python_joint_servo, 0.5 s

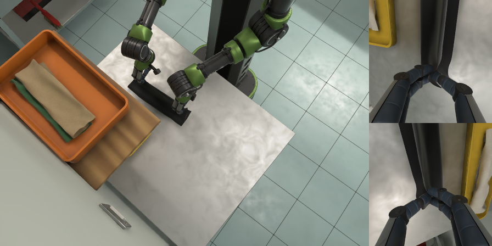R joints -20 -3 84 6 -100 18, 421 -103 881, 34 1 -94, 94 3 34, 0, tips 0 -7 144, 12 4 146, -12 5 147. L joints -19 -4 85 7 -99 20, 415 108 880, 34 1 -94, -94 -2 -34, 0, tips 0 8 145, 12 -3 146, -12 -4 146. Torso joints 843. Base. Camera 726 415 2141, -21 -19 -96, -66 75 0
right.servo_j([-0.342, -0.052, 1.459, 0.106, -1.737, 0.313])
right.gripper.move(0.000)
right.move_thumb(0.000, -0.007, 0.144)
right.move_index(0.012, 0.004, 0.146)
right.move_middle(-0.012, 0.005, 0.147)
left.servo_j([-0.334, -0.072, 1.478, 0.123, -1.732, 0.358])
left.gripper.move(0.000)
left.move_thumb(0.000, 0.008, 0.145)
left.move_index(0.012, -0.003, 0.146)
left.move_middle(-0.012, -0.004, 0.146)
torso.move(0.843)
base.move(0.000, 0.000, 0.000)

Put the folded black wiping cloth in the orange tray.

right.servo_j([-0.345, -0.087, 1.604, 0.097, -1.783, 0.344])
right.move_thumb(0.000, 0.016, 0.131)
right.move_index(0.012, -0.015, 0.136)
right.move_middle(-0.012, -0.015, 0.136)
left.servo_j([-0.335, -0.096, 1.610, 0.097, -1.781, 0.348])
left.move_thumb(0.000, -0.016, 0.130)
left.move_index(0.012, 0.016, 0.135)
left.move_middle(-0.012, 0.015, 0.135)
